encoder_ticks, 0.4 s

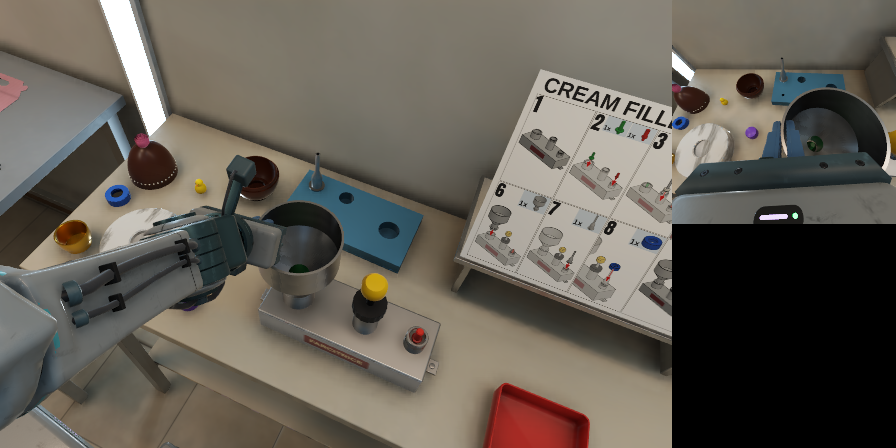R joints -93 -15 -90 139 42 -5 119, 511 20 226, 69 17 -70, 25 -97 1, 7. Torso joints 548. Camera 219 -242 765, 53 26 -81, 51 -86 6
986,1877,1025,3632,2528,1992,3405,7,548

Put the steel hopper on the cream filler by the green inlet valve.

977,1876,1016,3629,2528,1992,3404,39,548
